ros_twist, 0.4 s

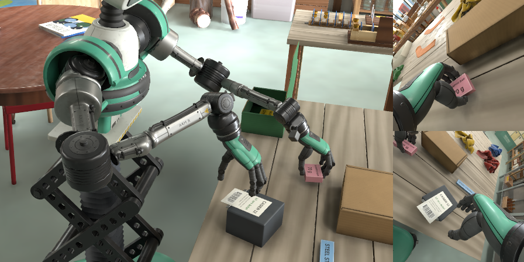R 435 -223 974, -21 -1 -98, 98 0 -21, 67, tips 15 6 125, 21 88 126, 4 88 125, -12 88 122, -28 90 109. L 629 99 832, -1 1 -100, -99 -13 1, 47, tips 16 -14 124, 21 -76 125, 4 -76 125, -13 -76 122, -28 -73 109. Base. Camera 561 -1321 1710, -18 86 -48, 97 22 3

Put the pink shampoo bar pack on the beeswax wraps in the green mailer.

right_twist: {linear: {x: 0.000, y: 0.000, z: 0.000}, angular: {x: 0.00, y: 0.00, z: 0.00}}
right_gripper: {position: 0.067}
right_thumb: {thumb_x: 0.000, thumb_y: 0.000, thumb_z: 0.000}
right_index: {index_x: 0.000, index_y: 0.000, index_z: 0.000}
right_middle: {middle_x: 0.000, middle_y: 0.000, middle_z: 0.000}
right_ring: {ring_x: 0.000, ring_y: 0.000, ring_z: 0.000}
right_little: {little_x: 0.000, little_y: 0.000, little_z: 0.000}
left_twist: {linear: {x: -0.148, y: 0.058, z: 0.102}, angular: {x: -0.01, y: 0.16, z: -0.10}}
left_gripper: {position: 0.032}
left_thumb: {thumb_x: 0.000, thumb_y: 0.000, thumb_z: 0.000}
left_index: {index_x: 0.000, index_y: 0.000, index_z: 0.000}
left_middle: {middle_x: 0.000, middle_y: 0.000, middle_z: 0.000}
left_ring: {ring_x: 0.000, ring_y: 0.000, ring_z: 0.000}
left_little: {little_x: 0.000, little_y: 0.000, little_z: 0.000}
cmd_vel: {linear: {x: 0.000, y: 0.000}, angular: {z: 0.000}}
